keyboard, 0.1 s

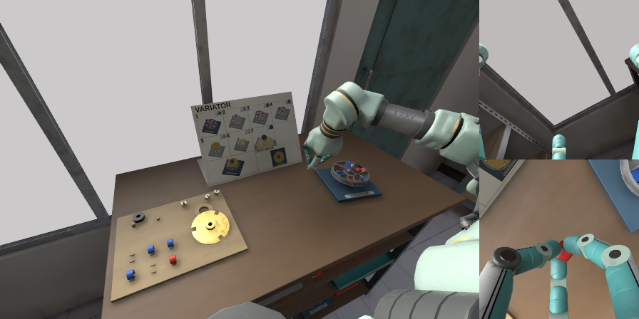R 231 396 531, -3 94 35, 59 29 -75, 8, tips 0 -7 145, 12 7 147, -13 7 146. L -525 133 43, -31 7 95, 95 5 31, 142, tips 0 82 147, 71 -41 147, -71 -41 147. Base. Head -30 36. Camera 546, 0 59 81, 100 0 0

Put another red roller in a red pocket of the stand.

R> d21 w12 k2 q1 j1 x8 thumb 0 -1 0 middle 1 0 0
